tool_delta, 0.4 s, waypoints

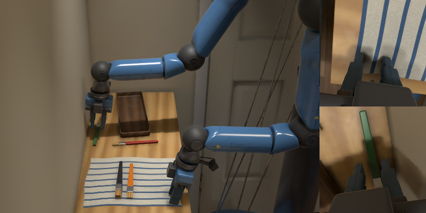R -223 939 1418, -12 99 -1, -99 -12 1, 28. L 53 962 1058, -25 97 -1, -2 0 100, 30. Base. Camera 978, 0 52 86, 100 -1 0

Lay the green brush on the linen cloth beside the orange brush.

R502499524500500500496 L499500502500500500500 B500500500
